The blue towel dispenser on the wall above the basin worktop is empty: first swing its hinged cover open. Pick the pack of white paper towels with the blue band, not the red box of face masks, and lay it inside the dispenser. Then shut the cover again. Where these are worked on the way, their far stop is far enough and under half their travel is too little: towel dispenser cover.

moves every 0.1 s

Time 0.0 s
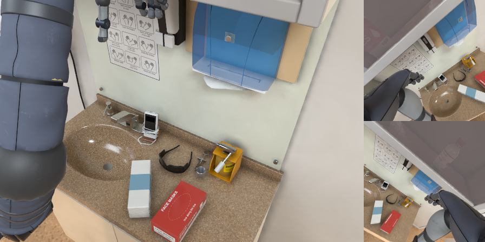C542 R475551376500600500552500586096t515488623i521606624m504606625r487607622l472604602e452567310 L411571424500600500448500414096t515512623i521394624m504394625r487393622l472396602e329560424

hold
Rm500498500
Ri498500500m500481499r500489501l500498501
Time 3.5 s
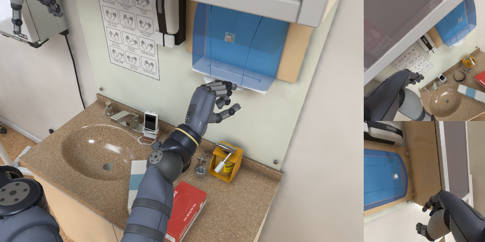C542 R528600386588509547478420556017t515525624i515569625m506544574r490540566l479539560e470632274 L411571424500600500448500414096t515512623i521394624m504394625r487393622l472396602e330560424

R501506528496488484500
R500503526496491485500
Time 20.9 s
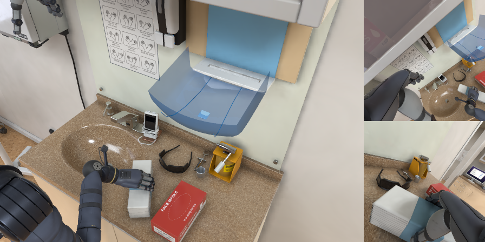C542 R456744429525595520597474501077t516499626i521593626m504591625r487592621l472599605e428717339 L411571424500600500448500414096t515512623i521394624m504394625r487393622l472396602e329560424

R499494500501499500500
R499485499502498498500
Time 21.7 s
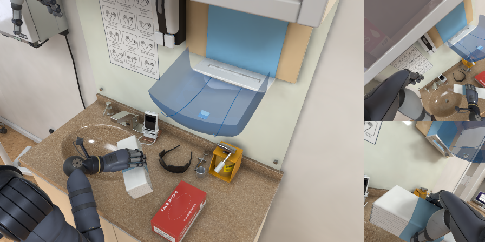C542 R450709432542581540582447523077t516499626i521592626m504591625r487591621l472598606e437715336 L411571424500600500448500414096t515512623i521394624m504394625r487393622l472396602e329560424

R483443515505486481500e516495516
R483444516505487481500e515494520
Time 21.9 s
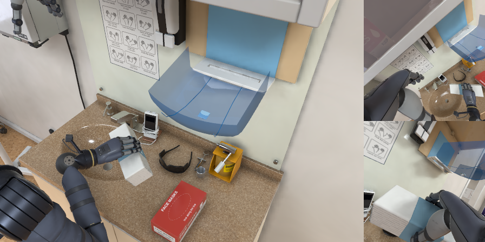C542 R447696435549573548570435528077t516499626i521592626m504591625r487591621l472598606e440713340 L411571424500600500448500414096t515512623i521394624m504394625r487393622l472396602e329560424

R484445518505488482500e515492524
R485446520505488482500e516490526
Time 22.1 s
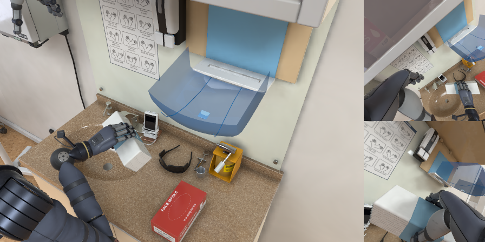C542 R443684440553564555558425532077t516499626i521592626m504591625r487591621l472598606e443712345 L411571424500600500448500414096t515512623i521394624m504394625r487393622l472396602e329560424

R487446522505488481500t498529500m500495500e517487527
R489445522505488481500e520485528
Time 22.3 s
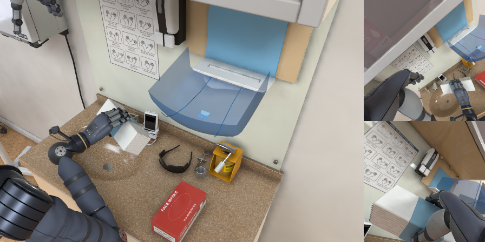C542 R441671445557553563543416533078t516499626i521592626m504591625r487591621l472598606e447709352 L411571424500600500448500414096t515512623i521394624m504394625r487393622l472396602e329560424

R492444521505488482500e523481527
R496444520505489482500e526478524
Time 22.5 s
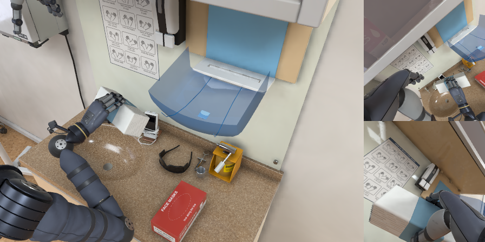C542 R439658450558543570528410533078t516499626i521592626m504591625r487591621l472598606e451705358 L411571424500600500448500414096t515512623i521394624m504394625r487393622l472396602e329560424

R502443518506489483500e530473519
R507443515506488484500e534470514
